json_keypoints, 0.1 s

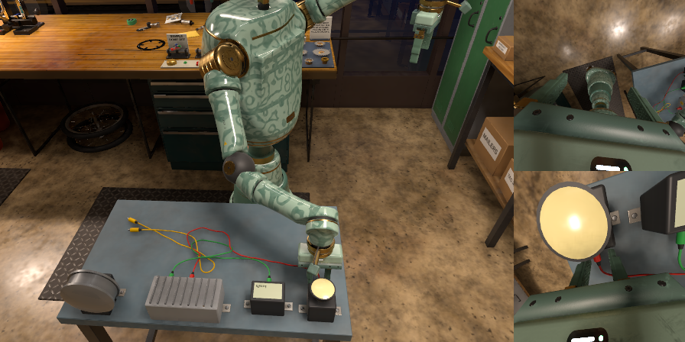R 516 -478 53, 8 -11 -99, -88 -48 -2, 32. L 512 133 477, 0 0 -100, 0 -100 0, 110. Base. Camera 723 -1021 937, -45 61 -65, 83 56 -4
{"right": {"points": [506.0, -465.2, 171.9, 539.0, -465.8, 53.6, 492.9, -490.8, 52.5]}, "left": {"points": [511.6, 133.5, 597.1, 512.0, 68.2, 477.2, 512.1, 198.2, 476.9]}, "base": [0.0, 0.0, 0.000]}

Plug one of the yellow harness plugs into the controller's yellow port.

{"right": {"points": [472.8, -466.4, 182.5, 505.6, -469.9, 64.2, 457.7, -491.1, 63.2]}, "left": {"points": [511.1, 133.4, 597.3, 511.6, 68.1, 477.5, 511.5, 198.1, 477.2]}, "base": [0.2, -0.2, 0.000]}
